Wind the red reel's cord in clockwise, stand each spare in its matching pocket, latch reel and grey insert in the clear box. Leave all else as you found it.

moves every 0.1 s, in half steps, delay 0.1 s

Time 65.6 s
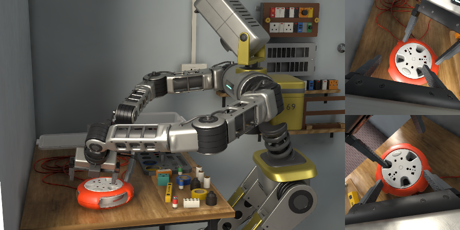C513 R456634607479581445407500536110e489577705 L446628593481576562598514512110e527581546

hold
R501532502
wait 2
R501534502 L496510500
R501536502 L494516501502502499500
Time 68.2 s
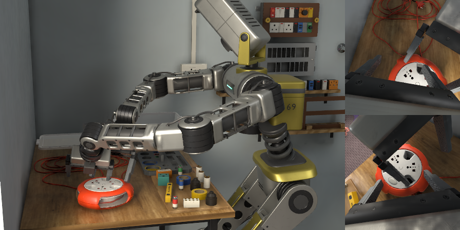C513 R456634607478580444407500536110e488578705 L442632609482576562598514512110e519584555

L532506468
L524506461
L512506455
L502506451
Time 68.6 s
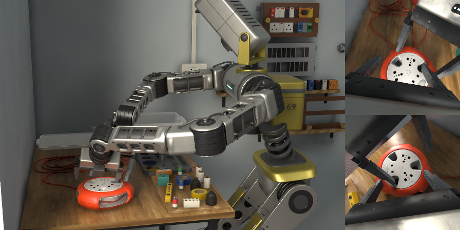C513 R456634607478580444407500536110e488578705 L448632603481576563598514512110e526583548

L488506450
R501550502 L477506453
L466506463
L457506469
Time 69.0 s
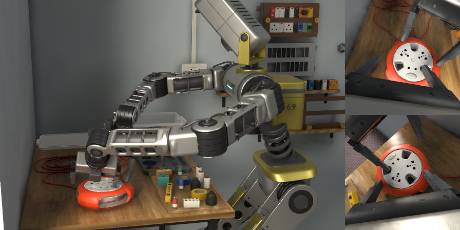C513 R456634607478580444407500536110e488578705 L447632595482576563598514512110e527584547

L452506482
L450504492
L451504507
L453504517
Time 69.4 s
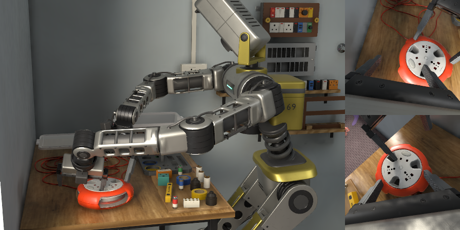C513 R456634607478580444407500536110e488578705 L438632591482576563598514511110e519584554

L460504527
L468506536
L479506545
L490506546
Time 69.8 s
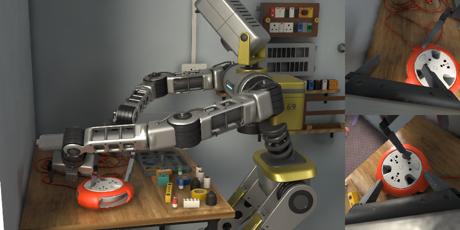C513 R456634607478580444407500536110e488578705 L430632597482576563598514511110e512583564

L503506545
L513508543e512496479
L523508536e521494469
L533508529e526498462
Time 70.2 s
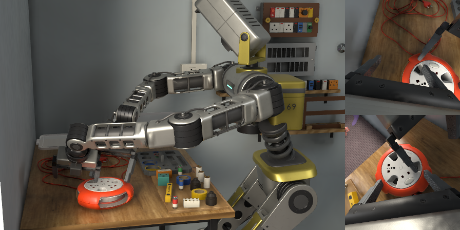C513 R456634607478580444407500536110e489578705 L432631605482576562598514511110e512583563

L541508517e534506458
L545508506e537504457
L542506492
L540506482
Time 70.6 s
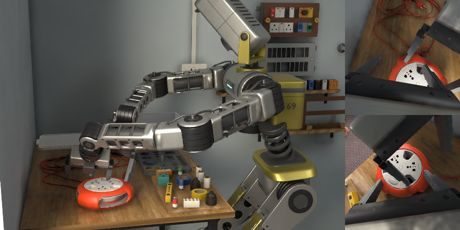C513 R456634607478580444407500536110e489577705 L441632609482576562598514511109e518583555

L532506470
L526506462
L514506454
L504506450
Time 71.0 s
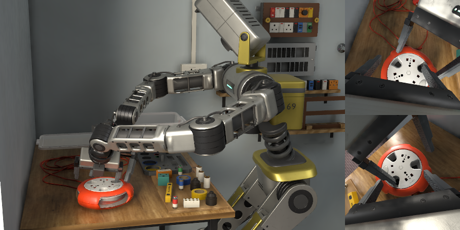C513 R456634607478580444407500536110e489577705 L448631603481576563598514512109e526583548

L490508450
L480508452
L468508459
L459506468
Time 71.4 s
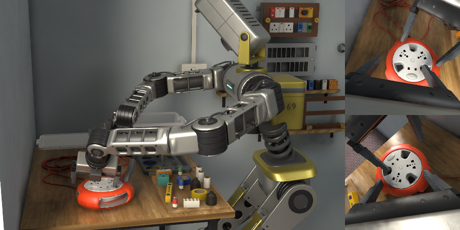C513 R456634607478580444407500536110e489578705 L446632594482575563598514512110e527583547

L451506480
L448504491
L449504503
L452504515
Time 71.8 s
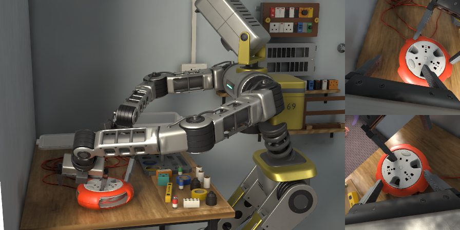C513 R456634607478580444407500536110e489577705 L437632591482576563598514512110e519583554

L460504527
L468506536
L478506543
L488508547
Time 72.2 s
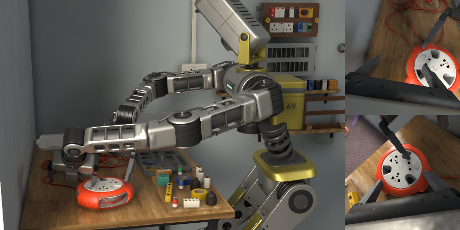C513 R456634607478580444407500536110e489577705 L430632597482576563598514511110e512583564

L501506546
L513508543
L523508536
L530508528
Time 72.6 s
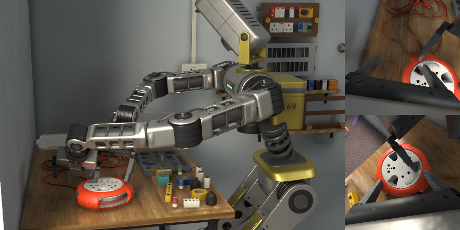C513 R456634607478580444407500536110e489578705 L432631606482576562598514511110e512583563

L538508520
L544508509
L543506494
L540506482e536490459
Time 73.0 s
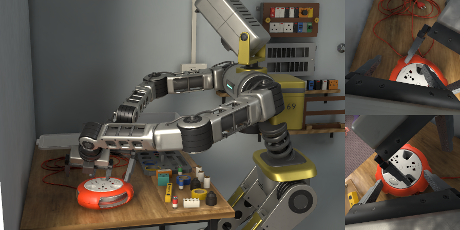C513 R456634607478580444407500536110e489578705 L441632610482576562598514511110e518584555

L535506471e534492465
L526504462
L517506455
L506506455
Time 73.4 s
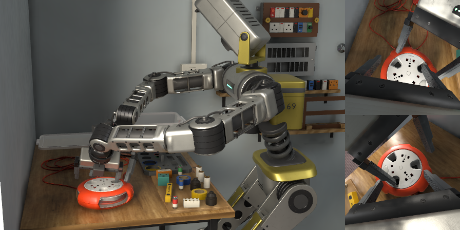C513 R456634607478580444407500536110e489577705 L448632603481576563598514512110e525582548

L499506470
hold
hold
hold
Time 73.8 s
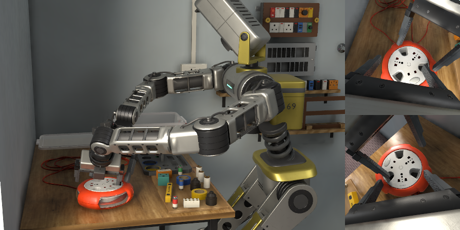C513 R456634607478580444407500536110e489577705 L449632599482576563598514512110e528582546

L488506479
L478506462
L468506459
L462506469
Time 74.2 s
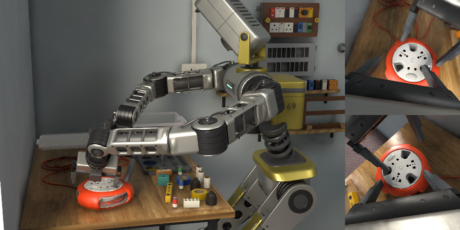C513 R456634607478580444407500536110e489577705 L446632594482576563598514512110e527583547

L452506478
L449504488
L449504503
L452504515
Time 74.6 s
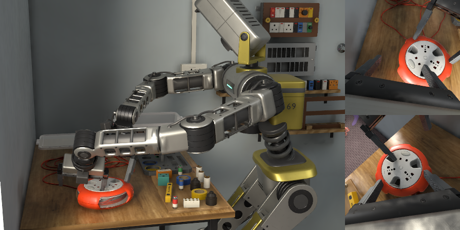C513 R456634607478580444407500536110e489577705 L437632591482576563598514512110e520583554

L459504525
L467506535
L477506541
L486508546
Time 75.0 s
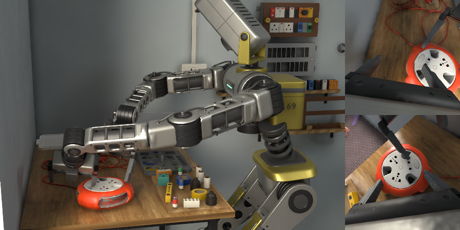C513 R456634607478580444407500536110e489577705 L430631597482576563598514511110e512583564

L499508547
L511508543
L521508537
L529508531
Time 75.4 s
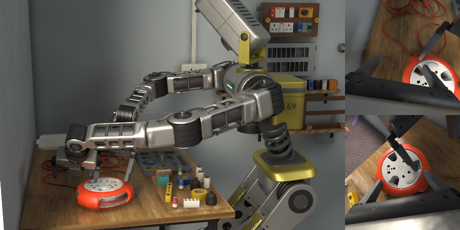C513 R456634607478580444407500536110e489577705 L432631606482576562598514511110e512583564

L539508522
L544508511
L544508495
L541506484e536492459
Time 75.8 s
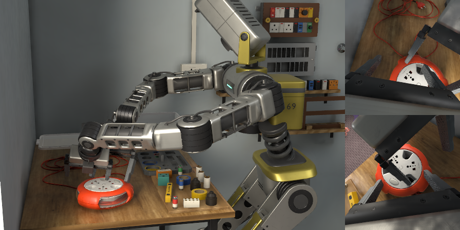C513 R456634607478580444407500536110e489577705 L441632610482576562598514511110e518583556

L535506471
L527506463
L518506457
L507506453
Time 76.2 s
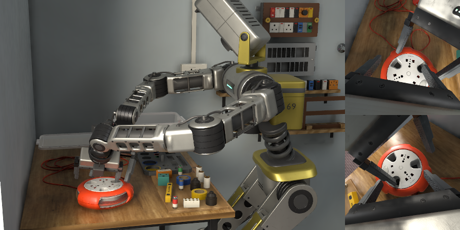C513 R456634607478580444407500536110e489578705 L448632604481576563598514512109e525582548

L493506451
L480506452
L470506459
L461506467
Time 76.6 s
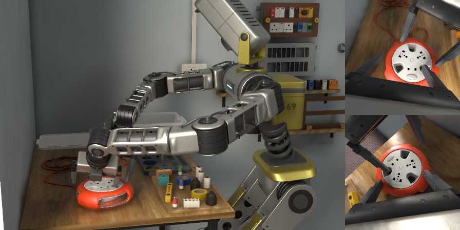C513 R456634607478580444407500536110e489577705 L447632594482576563598514512110e527582546

L454506477
L450506487
L450504501
L451504513
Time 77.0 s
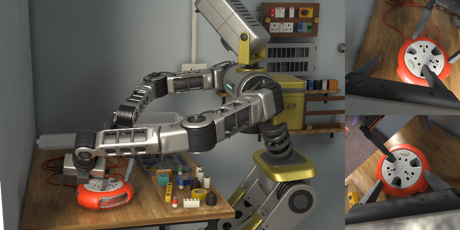C513 R456634607478580444407500536110e489577705 L439632591482576563598514512110e520583553

L456504524
L463506534
L475506542
L486508546
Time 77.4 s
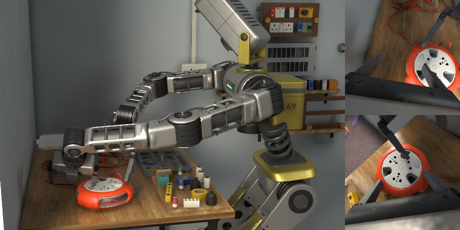C513 R456634607478580444407500536110e489577705 L430631596482576563598514511110e512582563

L499508547
L510508546
L520508539
L529510535
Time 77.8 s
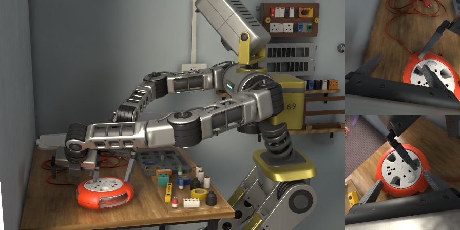C513 R456634607478580444407500536110e489577705 L432631605482576562598514511110e512583564

L537510527
L541510519
L545510506
L543508489e539492456
